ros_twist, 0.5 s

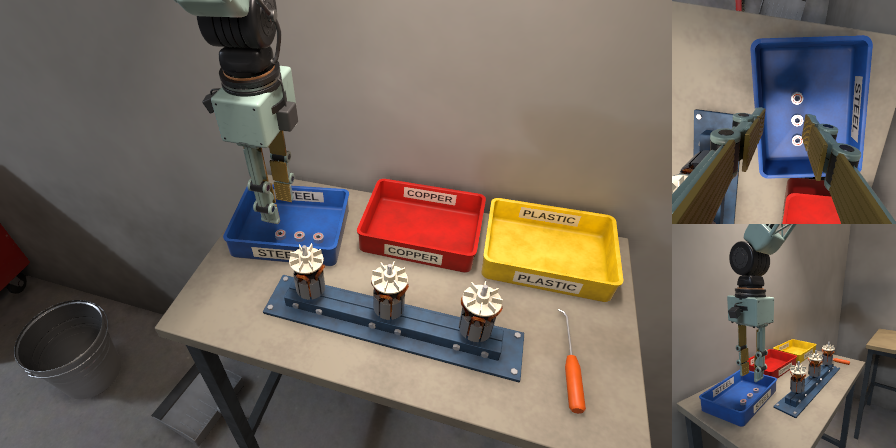R 870 -178 129, 1 0 -100, 95 -31 1, 51. Base. Camera 212 -343 701, 72 6 -69, 3 -100 -6

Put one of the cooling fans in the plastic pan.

twist: {linear: {x: -0.169, y: -0.078, z: 0.147}, angular: {x: 0.00, y: -0.01, z: 0.00}}
gripper: {position: 0.070}
cmd_vel: {linear: {x: 0.000, y: 0.000}, angular: {z: 0.000}}
